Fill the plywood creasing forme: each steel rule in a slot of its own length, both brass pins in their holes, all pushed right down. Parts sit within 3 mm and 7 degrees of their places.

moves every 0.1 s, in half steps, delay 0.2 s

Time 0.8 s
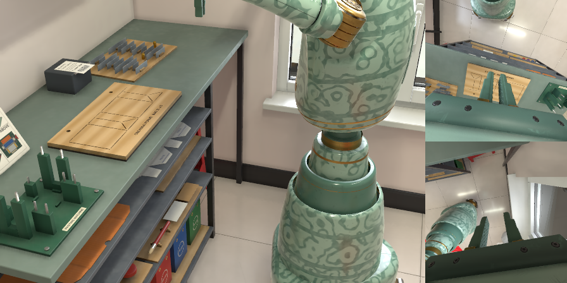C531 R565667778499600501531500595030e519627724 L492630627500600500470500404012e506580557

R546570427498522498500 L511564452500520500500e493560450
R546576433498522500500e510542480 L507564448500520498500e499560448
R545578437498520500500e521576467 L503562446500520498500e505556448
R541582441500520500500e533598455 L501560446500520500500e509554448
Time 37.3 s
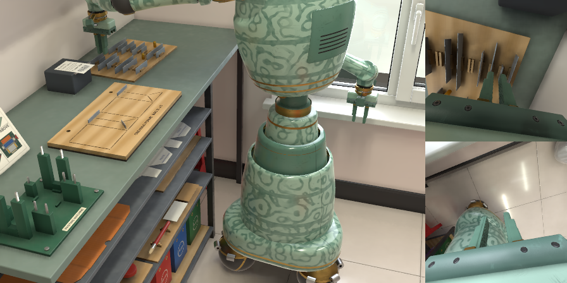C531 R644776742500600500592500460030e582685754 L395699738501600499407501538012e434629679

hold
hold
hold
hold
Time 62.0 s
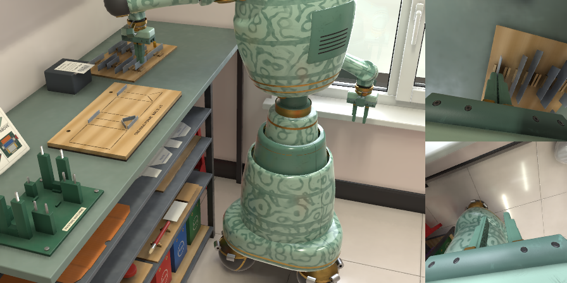C531 R644776742500600500592500460030e582686754 L433698723500600500407500538001e432621654

L500500500
hold
hold
hold
hold
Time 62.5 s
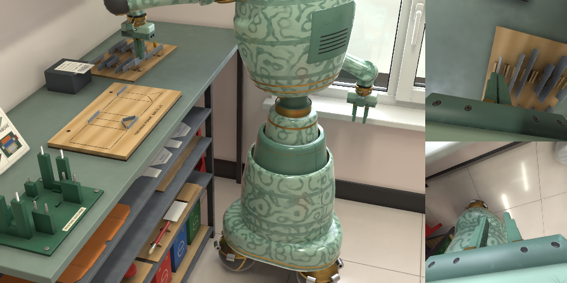C531 R644776742500600500592500460030e582686754 L433697723500600500407500538001e432621654

hold
L498484482500508500500
L495470460500516500500
L491468436500526500500
L488476422500534500500
L486484416500538500500
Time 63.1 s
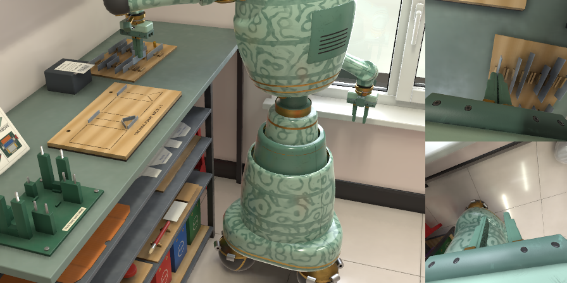C531 R644776742500600500592500460030e582686754 L432693715500600500412500547001e433619646

L486490414500540500500
L486492414500540500500
L488494414500538500500
L488496416500538500500
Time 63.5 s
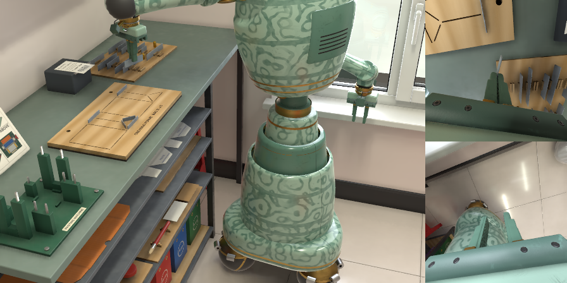C531 R644776742500600500592500460030e582686754 L429690697500600501429500570001e439616628

L486498416500538500500
L486498414500538500500
L486500412498538498500
L486500414498538498500e549496445
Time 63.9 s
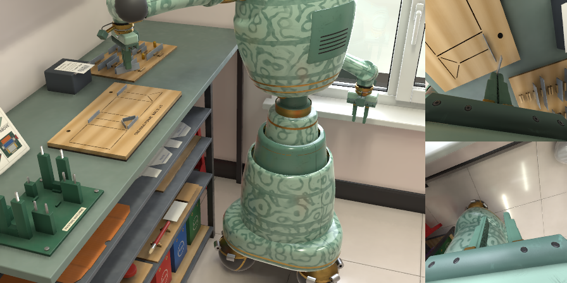C531 R644776742500600500592500460030e582686754 L427690680500600501451499587001e449613614

L486500416500538500500e553498447
L486500416500540500500
L486502414498540500500
L486504414498538500500
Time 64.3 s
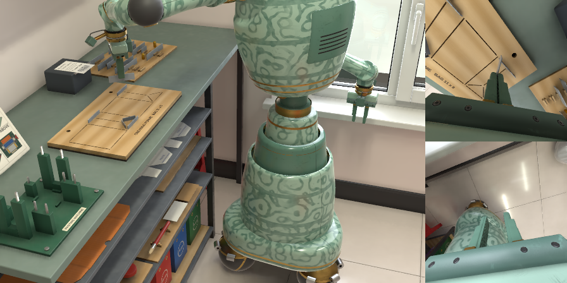C531 R644776742500600500592500460030e582686754 L424690662501600501476500597001e459612603

L486506414500538500500
L486508414500538500500e543504471
L486512414500538500500e541514475
L486518416500540500500
